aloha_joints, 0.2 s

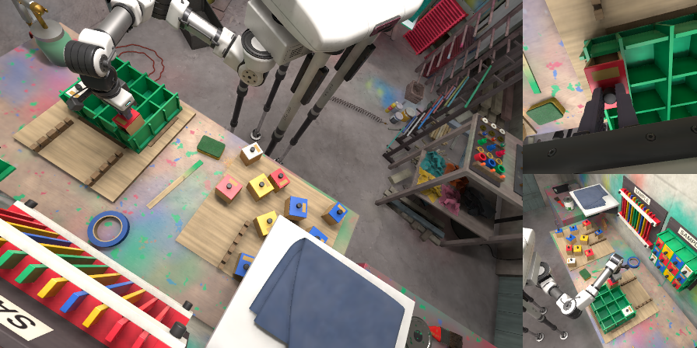R joints 57 107 -76 99 -68 106 24, 702 -46 1064, -9 -4 -100, 39 -92 1, 16. Torso joints 614. Base. Camera 748 466 1753, -38 -16 -91, -78 59 22
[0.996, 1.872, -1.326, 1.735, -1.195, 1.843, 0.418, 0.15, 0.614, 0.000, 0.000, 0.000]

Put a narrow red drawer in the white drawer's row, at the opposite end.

[1.016, 1.854, -1.332, 1.776, -1.220, 1.807, 0.429, 0.00, 0.614, 0.000, 0.000, 0.000]
